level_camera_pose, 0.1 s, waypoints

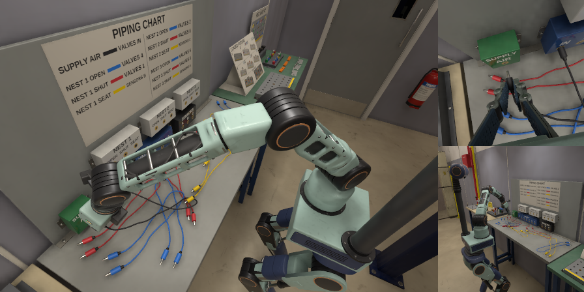R -289 613 318, -38 91 19, 43 0 90, 13. Base. Camera 696, 5 67 74, 100 -8 0
R428653329462591519543500590013 B500500500

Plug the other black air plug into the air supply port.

R424658330461590518543500590000
